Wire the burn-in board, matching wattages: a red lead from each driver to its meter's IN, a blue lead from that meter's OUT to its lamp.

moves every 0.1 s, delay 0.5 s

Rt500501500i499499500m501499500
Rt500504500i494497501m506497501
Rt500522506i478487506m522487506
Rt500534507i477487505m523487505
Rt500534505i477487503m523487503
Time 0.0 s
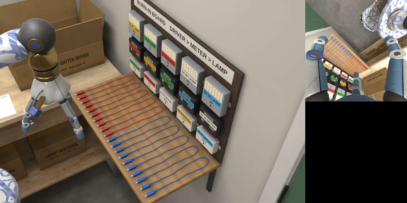C544 R443663402499600500421500561142t500418647i571541647m429541647e373639393

Rt500538498i477487500m523487500
Rt500540490i477487498m523487498
Rt500539484i478487496m522487496
Rt500535477i484490495m516491495
Rt500530472
Rt500524475i496498498
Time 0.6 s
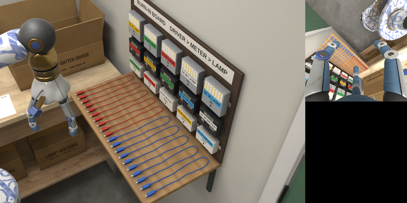C544 R443663402499600500421500561089t500451654i547527652m453527652e373639393

Rt500517479
Rt500509484m501499500
hold
B502500498
Rt500500498 B508500493
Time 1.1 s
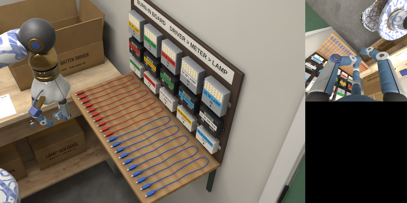C544 R443663402499600500421500561020t500511627i518510647m482511647e373639393

B516500486
B524500479
B531499472
B537499466
B541498462
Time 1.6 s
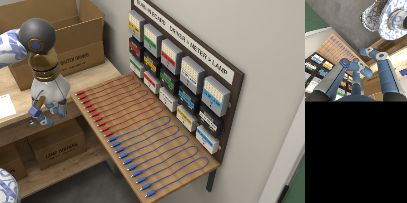C544 R443663402500600500421500561029t500529603i517510647m483510647e373639393

B545498460
B547498458
B548498457
B546498458
B543499461
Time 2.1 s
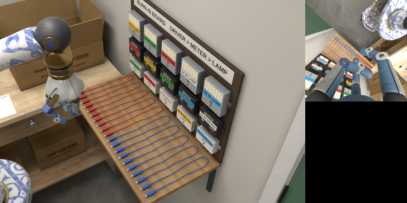C544 R453663404500600500426500568029t500528602i517510647m484509647e382639401

B539499464
B535499469
B528499475
B520500482
B512500489
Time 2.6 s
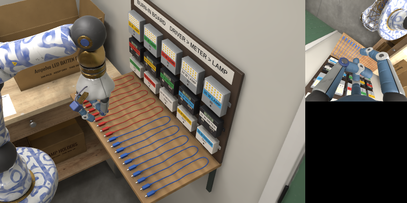C544 R471663406500600500437500578029t500528602i517510647m484509647e400639413

hold
hold
hold
hold
hold
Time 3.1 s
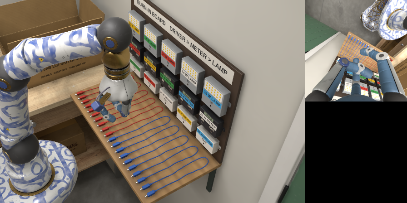C544 R484663405499600500446499584029t500528602i517510647m484509647e414639420

hold
R497504508499496501500
R495508518499491502500
R491514531498486504500
R488521539498482505500
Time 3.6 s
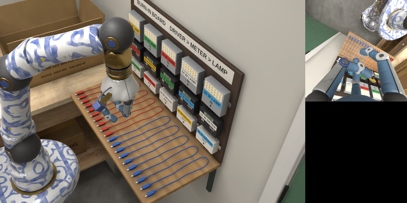C544 R484663405500600500446500584029t500528602i517510647m484509647e415639420

R486528545498479506500
R485532548498478506500
R485536548499478507500
R486539547500478507500
R487541545500478507500
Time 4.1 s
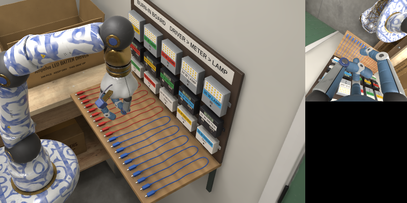C544 R482666412497600498437499578029t500528602i517510647m484509647e411638424

R487542544500478507500
R487544542501478508500
R488546541502478508500
R489548539502479509500
R489549537503479509500
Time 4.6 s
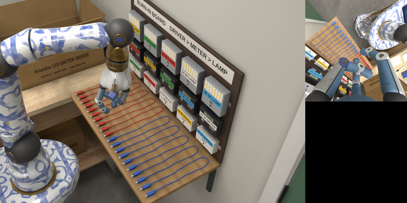C544 R474684436487599492413492548029t500528602i517510647m484509647e403637432

R490551535503479509500e539507492
R490552533504480509500
R492554531504480509500
R493554528505480509500
R495550522505480509500
